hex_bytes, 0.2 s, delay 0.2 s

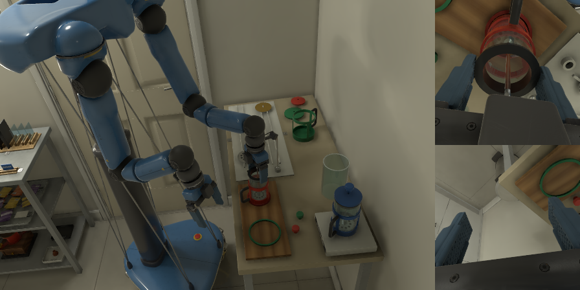R -136 917 783, 26 95 -15, 53 -1 85, 94. L 33 991 1019, 0 100 0, -45 0 90, 75. Base. Camera 1136, -8 63 77, 99 12 0

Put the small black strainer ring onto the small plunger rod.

8008008008008008000007FB7FE7FE800800800466800800800
